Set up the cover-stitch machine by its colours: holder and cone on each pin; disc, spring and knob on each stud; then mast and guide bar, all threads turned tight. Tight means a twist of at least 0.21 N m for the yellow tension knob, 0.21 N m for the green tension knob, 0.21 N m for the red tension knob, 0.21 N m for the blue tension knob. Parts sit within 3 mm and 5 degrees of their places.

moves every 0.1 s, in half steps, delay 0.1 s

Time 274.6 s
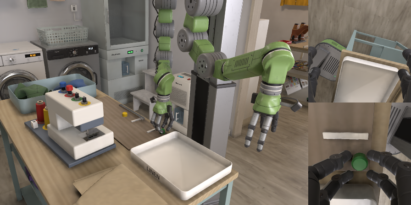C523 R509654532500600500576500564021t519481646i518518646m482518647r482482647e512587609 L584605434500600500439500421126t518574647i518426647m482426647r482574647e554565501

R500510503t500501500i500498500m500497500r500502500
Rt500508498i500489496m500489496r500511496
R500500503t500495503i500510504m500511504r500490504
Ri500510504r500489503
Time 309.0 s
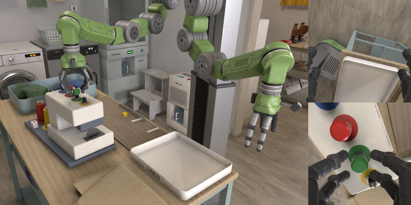C523 R419592501500600501586500551033t519476647i518524647m482524647r482476646e467542560 L584605434500600500439500421126t518574647i518426647m482426647r482574647e554565501

R509498502498388499500
R510498503499386502500
R512498507499386502500
R511498511500388500500
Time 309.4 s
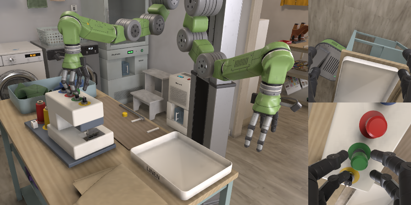C523 R420592500499600500517500599033t519476647i518524647m482524647r482476646e468540561 L584605434500600500439500421126t518574647i518426647m482426647r482574647e554565501

R509498515500386500500
R504498518500386500500
R501498518500390500500
R498498516500404500500
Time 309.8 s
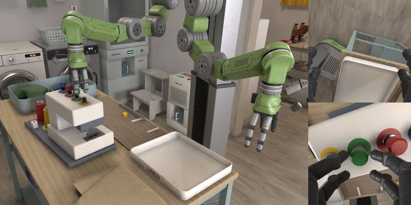C523 R422592503499600500437500577033t519476647i518524647m482524647r482476646e470538564 L584605434500600500439500421126t518574647i518426647m482426647r482574647e554565501

R495500514500424500500
R497504508500456500500
R499510504500484500500
R502508504
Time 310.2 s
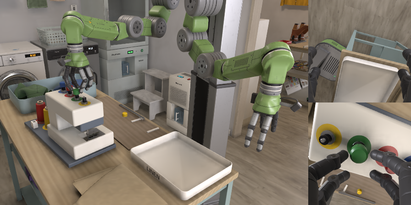C523 R421593505500600500409500541033t519476647i518524647m482524647r482476646e470538565 L584605434500600500439500421126t518574647i518426647m482426647r482574647e554565501

hold
hold
hold
Rt500506500i500495500m500495500r500504500
hold
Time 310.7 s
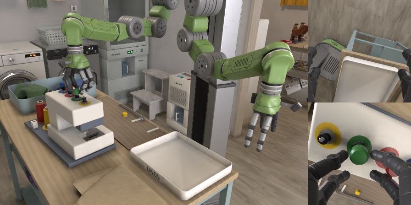C523 R421593505500600499408500540030t519477647i518523647m482523647r482476646e470538565 L584605434500600500439500421126t518574647i518426647m482426647r482574647e554565501

Rt500506500i500495500m500495500r500505500
Rt500501499i500494500m500495500r500504500
Ri500499500m500495500r500504500
Rm500495500r500504500
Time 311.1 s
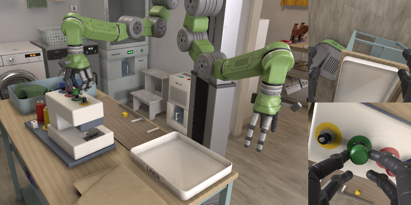C523 R421593505500600499408500540025t519480647i518520647m482518647r482481646e470538565 L584605434500600500439500421126t518574647i518426647m482426647r482574647e554565501

Ri500500499m500495500r500504500
R502498501m500495500r500504500
Rt500501500m500494500r500505500
Rm500494500
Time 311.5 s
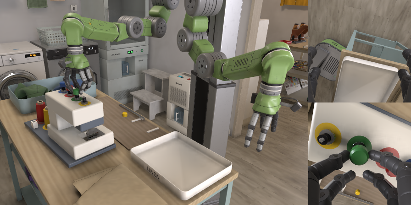C523 R421593505500600500409500540026t519479647i518521647m482511647r482487646e470538565 L584605434500600500439500421126t518574647i518426647m482426647r482574647e554565501

Rm500494500r500505500
Rm500495500r500505500
Rr500505500
Rr500505500
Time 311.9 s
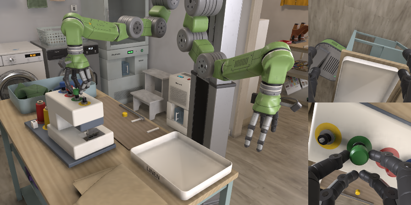C523 R421593505500600500409500540026t519479647i518521647m482506647r482491647e470538565 L584605434500600500439500421126t518574647i518426647m482426647r482574647e554565501

Rt500508498i500490497m500489495r500509496
Rt500521491i500472487m500472482r500526484
Rt500531483i500458475m500459467r500539470
Rt500533481i500455471m500457463r500541466
R504496501500522500500r500541467
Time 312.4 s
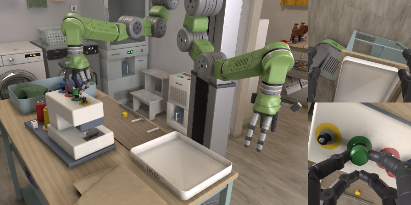C523 R421594505500600500408500540020t519482646i518518646m482503646r482494645e470538565 L584605434500600500439500421126t518574647i518426647m482426647r482574647e554565501

R508496499500558500500
R511496493500584500500
R511496493500592500500
R507496491499592502500
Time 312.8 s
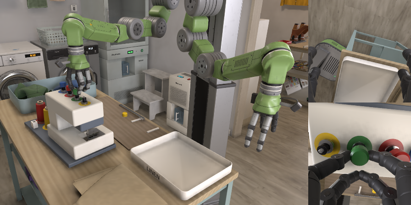C523 R422594503500600500436500577020t519483646i518518646m482503646r482494645e470540563 L584605434500600500439500421126t518574647i518426647m482426647r482574647e554565501

R506496489499592502500
R503496490500592500500
R501496488500592500500
R499496489499592502500
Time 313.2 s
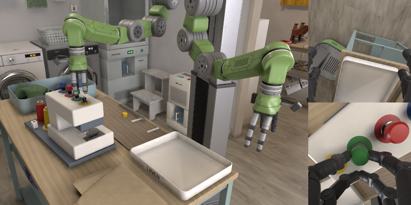C523 R423594500500600500500500600020t519483646i518518646m482503646r482494645e470542561 L584605434500600500439500421126t518574647i518426647m482426647r482574647e554565501

R497496490499592502500
R495496491500592500500
R493496492500592500500
R491496495499592502500
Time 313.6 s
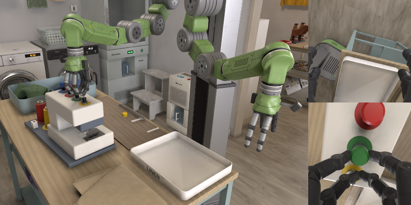C523 R422594497500600500564499577020t519483646i518518646m482503646r482494645e468542558 L584605434500600500439500421126t518574647i518426647m482426647r482574647e554565501

R490496497499592502500
R488496499500592500500
R487496500500592500500
R488496503500592500500
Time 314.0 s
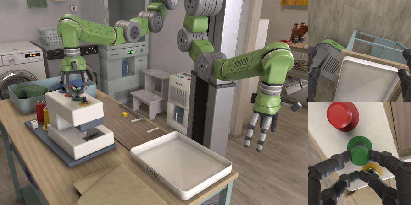C523 R420594496500600500598500518020t519483646i518518646m482503646r482494645e466541557 L584605434500600500439500421126t518574647i518426647m482426647r482574647e554565501

R488496506500594500500
R489496507500594500500
R490496510500594500500
R493496509500572500500
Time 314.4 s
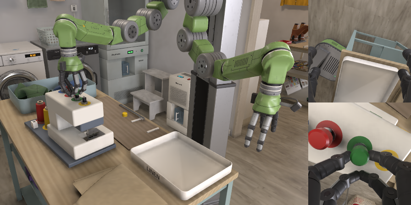C523 R417594496501600500591500458020t518483646i518518646m482503646r482494645e464541557 L584605434500600500439500421126t518574647i518426647m482426647r482574647e554565501

R498496506500536500500
hold
hold
hold
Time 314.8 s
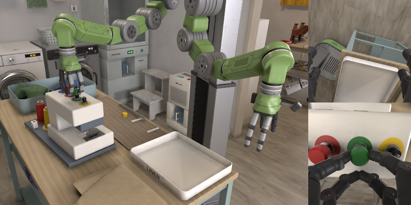C523 R416594497501600500573500431021t518482646i518519646m482503646r482494645e464541557 L584605434500600500439500421126t518574647i518426647m482426647r482574647e554565501

hold
R500500503500500500500
hold
hold
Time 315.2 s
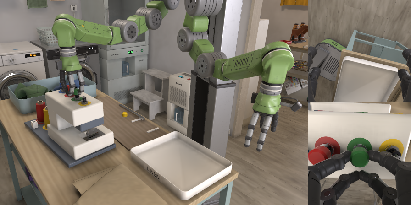C523 R416594498501600500573499431019t519483645i518518646m482503646r482494645e464542557 L584605434500600500439500421126t518574647i518426647m482426647r482574647e554565501

R500498500
Rt500520491i500470485m500471481r500527483
Rt500504499i500494499m500494498r500505498
Rt500499500i500501500m500501500r500499500
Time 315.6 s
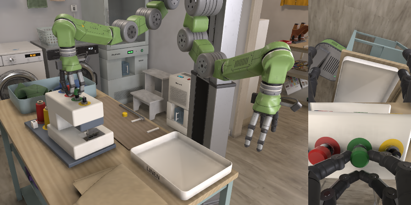C523 R416594498501600500573499431020t519483646i518518646m482504646r482494645e464542557 L584605434500600500439500421126t518574647i518426647m482426647r482574647e554565501

Rt500499500i500501500m500502500r500498500
Rt500499499i500501499m500503499r500498499
Rt500499499i500501499m500503499r500498499
Rt500493500i500506500m500510500r500490500
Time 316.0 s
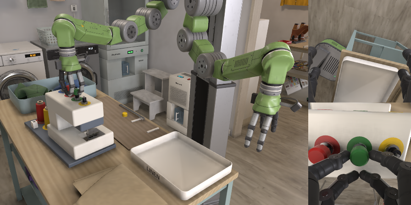C523 R416594497501600500573500431026t519479646i518522646m482507646r482491645e464541557 L584605434500600500439500421126t518574647i518426647m482426647r482574647e554565501

Rt500491500i500508500m500516500r500485501
Rt500493501i500505501m500515501r500487501
Rt500499501i500500501
R502490504t500503500i500497500
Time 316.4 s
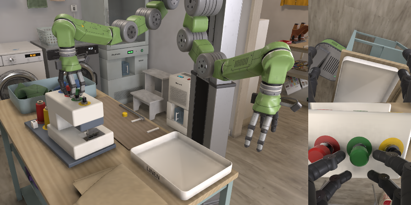C523 R416594497501600500573500431041t519471646i518528647m482523647r482477646e464541557 L584605434500600500439500421126t518574647i518426647m482426647r482574647e554565501

R500470503t500504500
R504454508500498503500i500498500
R514450521500494503500
R526460541500484500500
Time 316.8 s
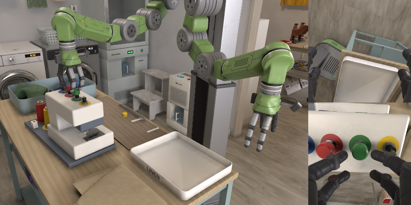C523 R417586499499600500574500433034t519475646i518525647m482524647r482476646e464541558 L584605434500600500439500421126t518574647i518426647m482426647r482574647e554565501

R539484564501468498500
R550510579501452498500
R553530585501432498500
R553540582501418498500
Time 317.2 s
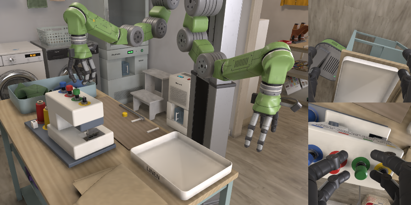C523 R425585512499600499590500456033t519475646i518525647m482524647r482476646e470548566 L584605434500600500439500421126t518574647i518426647m482426647r482574647e554565501

R548546575503414500500
R544546570503412500500
R544548567503412500500
R541548568503414500500
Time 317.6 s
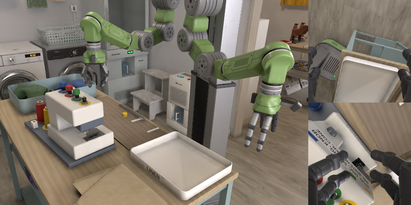C523 R436596529499600500596501527033t519475646i518525647m482524647r482476646e484559585 L584605434500600500439500421126t518574647i518426647m482426647r482574647e554565501

R540548569501412498500
R540548569501412498500
R537550569503414500500
R536552568502414501500
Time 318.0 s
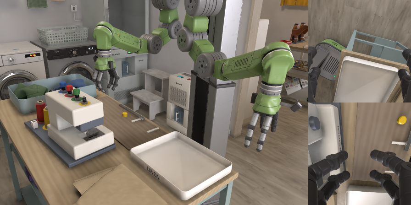C523 R444607544499600500559500581033t519475646i518525647m482524647r482476646e495564599 L584605434500600500439500421126t518574647i518426647m482426647r482574647e554565501

R532552566500414500500
R530554566501414498500
R528556565501414498500
R527560569500414500500
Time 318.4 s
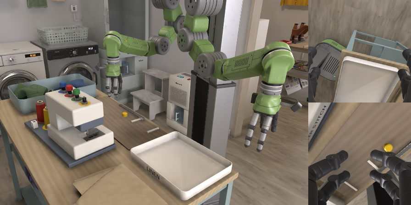C523 R451619558500600500497500600033t519475646i518525647m482524647r482476646e506567611 L584605434500600500439500421126t518574647i518426647m482426647r482574647e554565501

R528568575500416500500
R527576576500424500500
R523580571500444500500
R519574558502466501500e537500524
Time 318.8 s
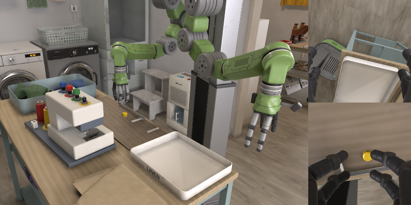C523 R456636574500600499445501584033t519475646i518525647m482524647r482476646e518570621 L584605434500600500439500421126t518574647i518426647m482426647r482574647e554565501

R512558537502482501500
R506538518
R501518506
hold
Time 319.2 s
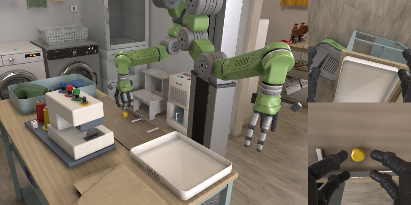C523 R458645579500600500439500579033t519475646i518525647m482524647r482476646e520570622 L584605434500600500439500421126t518574647i518426647m482426647r482574647e554564501

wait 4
R499500502
hold
hold
R501514498t500501500i500498500m500498500r500501500
R505530496t500504500i500495500m500495500r500504500
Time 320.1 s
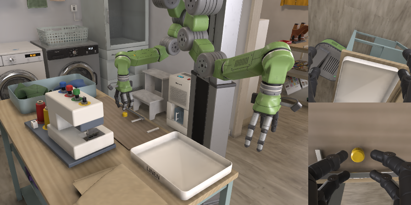C523 R458645579500600500439500579033t519475646i518525647m482524647r482476646e520570622 L584605434500600500439500421126t518574647i518426647m482426647r482574647e554564501

R504538498t500504500i500495500m500495500
R502538501t500504500i500495500m500495500r500504500
R502532501t500504500i500496500r500504500
R502522501t500504499i500493498m500493498r500506499
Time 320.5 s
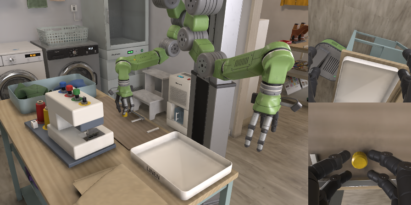C523 R458652578500600500439500579024t519480646i518520647m482519647r482479646e519573622 L584605434500600500439500421126t518574647i518426647m482426647r482574647e554564501

R499510502t500514495i500479491m500479491r500520492
R499504502t500502500i500496499m500496499r500503499
Rt500508498i500490496m500490496r500511496
Rt500493503i500511504m500512504r500491504
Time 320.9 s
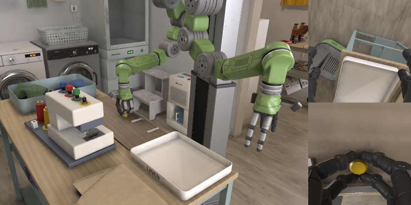C523 R458655578500600500439500579005t519488645i518508643m482508643r482490644e519574621 L584605434500600500439500421126t518574647i518426647m482426647r482574647e554564501

Ri500513504m500513504r500490504
Rt499491503i500514505m500515505r500489504
Rt500502500i500500501m500500501r500500501
Rt500506500i500494500m500494500r500506500
